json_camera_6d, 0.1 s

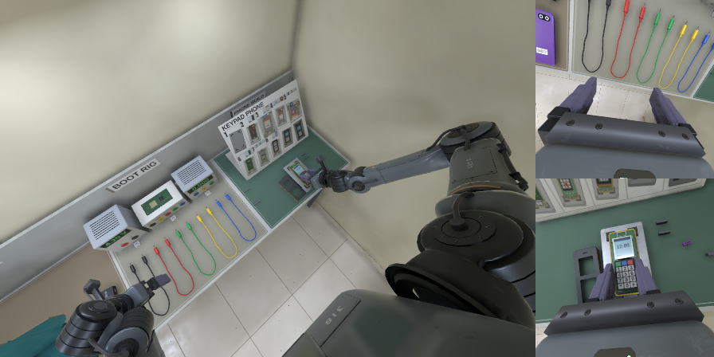R 184 -17 928, -42 -13 90, 76 -59 27, 37. L -341 335 577, 0 26 97, 71 -68 18, 94. Base. Head -40 66. Camera 890, 0 -41 -91
{"right": {"position": [0.184, -0.017, 0.928], "rotation": [-0.497, -0.793, -0.352, 0.759, -0.594, 0.268], "gripper": 0.037}, "left": {"position": [-0.341, 0.335, 0.577], "rotation": [-0.708, -0.683, 0.180, 0.707, -0.684, 0.183], "gripper": 0.094}, "base": [0.000, 0.000, 0.000], "head": [-0.693, 1.150]}

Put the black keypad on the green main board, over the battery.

{"right": {"position": [0.184, -0.016, 0.932], "rotation": [-0.497, -0.794, -0.351, 0.754, -0.595, 0.278], "gripper": 0.034}, "left": {"position": [-0.341, 0.335, 0.577], "rotation": [-0.707, -0.684, 0.180, 0.707, -0.683, 0.182], "gripper": 0.094}, "base": [0.000, 0.000, 0.000], "head": [-0.693, 1.150]}
